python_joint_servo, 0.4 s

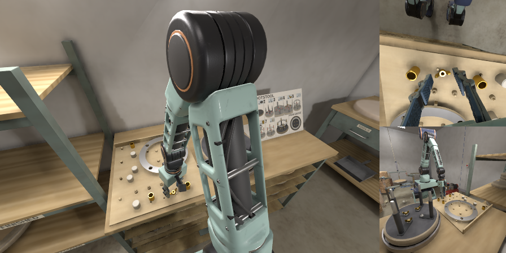R joints -9 18 2 139 4 16 -18, 362 68 48, 10 4 -99, -42 91 0, 53. Torso joints 351. Base. Camera 2 108 681, 75 -25 -61, -31 -95 0
arm.servo_j([-0.157, 0.319, 0.027, 2.433, 0.063, 0.288, -0.309])
arm.gripper.move(0.053)
torso.move(0.351)
base.move(0.000, 0.000, 0.000)

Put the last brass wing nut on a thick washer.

arm.servo_j([-0.153, 0.336, 0.029, 2.436, 0.065, 0.264, -0.312])
